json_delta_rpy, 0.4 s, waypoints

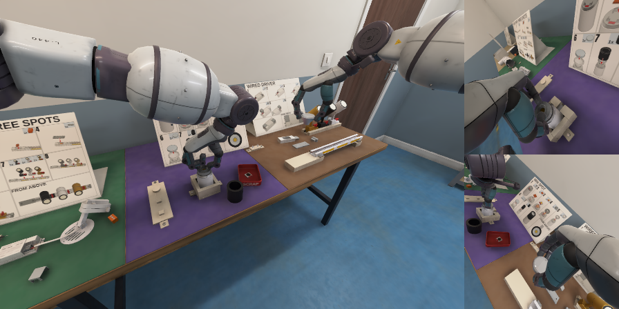R 800 -403 1035, 0 0 -100, 72 70 -1, 41, tips 21 27 153, 33 88 154, 9 88 154. L 723 -1 898, -1 0 -100, -3 -100 0, 10, tips 24 -36 133, 26 -77 136, 9 -55 84. Base. Camera 261 -16 1261, 82 -15 -56, -18 -98 0

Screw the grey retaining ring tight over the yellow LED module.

{"right": {"position": {"x": 0.0, "y": 0.0, "z": 0.2}, "grip": 0.22, "thumb": {"thumb_x": 1.0, "thumb_y": 10.9, "thumb_z": -2.0}, "index": {"index_x": -0.6, "index_y": -4.9, "index_z": -1.0}, "middle": {"middle_x": 0.0, "middle_y": -4.1, "middle_z": -1.3}}, "left": {"position": {"x": 0.1, "y": -0.1, "z": 0.1}, "rotation": {"roll": 0.0, "pitch": 0.0, "yaw": -1.5}, "grip": 0.00, "thumb": {"thumb_x": 1.1, "thumb_y": -3.9, "thumb_z": -0.9}, "index": {"index_x": 0.0, "index_y": 4.0, "index_z": -1.0}, "middle": {"middle_x": 0.0, "middle_y": 0.0, "middle_z": -0.3}}, "base": {"forward": 0.0, "left": -0.1, "turn_left": 0.0}}
